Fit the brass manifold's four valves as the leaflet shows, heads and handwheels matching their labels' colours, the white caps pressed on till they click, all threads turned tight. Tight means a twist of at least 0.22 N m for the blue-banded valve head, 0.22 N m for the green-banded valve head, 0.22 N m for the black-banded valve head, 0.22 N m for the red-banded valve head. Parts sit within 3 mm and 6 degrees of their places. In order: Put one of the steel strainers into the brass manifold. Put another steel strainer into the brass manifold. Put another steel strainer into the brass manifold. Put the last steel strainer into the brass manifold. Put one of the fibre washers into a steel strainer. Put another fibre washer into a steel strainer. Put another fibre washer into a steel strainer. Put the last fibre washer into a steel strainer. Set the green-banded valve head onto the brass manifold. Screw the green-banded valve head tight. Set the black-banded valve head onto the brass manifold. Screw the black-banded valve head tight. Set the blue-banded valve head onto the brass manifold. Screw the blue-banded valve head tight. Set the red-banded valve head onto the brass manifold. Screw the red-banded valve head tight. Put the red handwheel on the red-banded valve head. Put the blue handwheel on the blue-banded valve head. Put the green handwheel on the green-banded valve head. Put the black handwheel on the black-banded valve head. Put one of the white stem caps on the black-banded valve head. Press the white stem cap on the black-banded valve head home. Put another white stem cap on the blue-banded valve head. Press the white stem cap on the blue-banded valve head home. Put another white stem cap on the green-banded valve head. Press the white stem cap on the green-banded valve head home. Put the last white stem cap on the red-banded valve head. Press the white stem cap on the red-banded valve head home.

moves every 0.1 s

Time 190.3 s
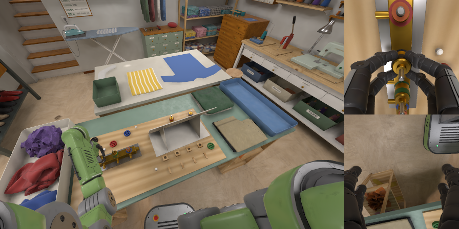C550 R620666263500600500401500490126t518426647i518574647m482574647r482426647e547621249 L392684322500600499475501597010t519512646i518486646m482486646r482515646e434637259

L501498499500559499500
L501498499500558499500
L501499499501559500500
L501499499501559500500
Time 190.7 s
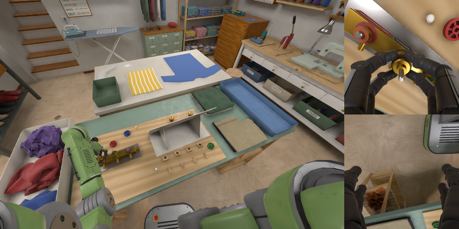C550 R620666263500600500401500490126t518426647i518574647m482574647r482426647e547621248 L392684321500600500559500580010t519512646i518486646m482486646r482515646e435635259

L501498499500558500500
L501499499500554500500
L501499499500534500500
L500498499500512500500
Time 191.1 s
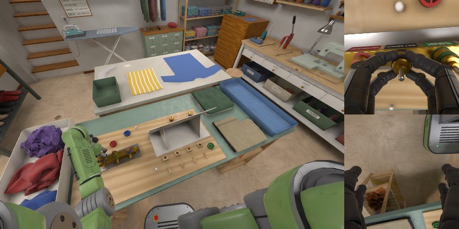C550 R620666263500600500401500490126t518426647i518574647m482574647r482426647e547621249 L392684322500600499595500530010t519512646i518486646m482486646r482515646e435632259

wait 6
L501497499
hold
hold
Lt500495498i500508497m500507497r500493497
Lt500499500i500500501m500501500r500499500
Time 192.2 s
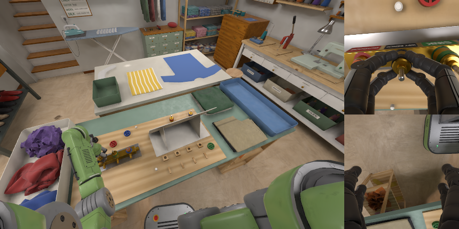C550 R621666263500600500401500490126t518426647i518574647m482574647r482426647e547621248 L392684321500600499595500530010t519512646i518486646m482486646r482515646e435632258

Lt500501500i500499500m500499500r500501500
L500498499t500502500i500499500m500499500r500501500
L500499499500499500500i500499499m500498500r500502500
L500499499500495500500t500502499i500498499m500498499r500502499
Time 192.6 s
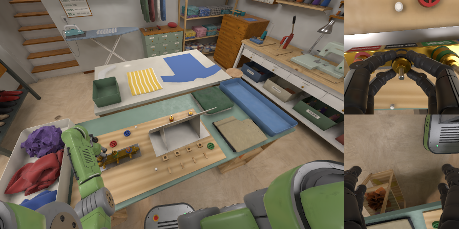C550 R620666263500600500401500490126t518426647i518574647m482574647r482426647e547621249 L392683322500600500595500531015t519515646i518484647m482483646r482517647e435632259

L500500499500475500500t499510500i500492500m500491500r500509500
L500500499500453500500i500492500r500508500
L500499499501443500500m500495500r500505500
L500499499500442500500r500501500
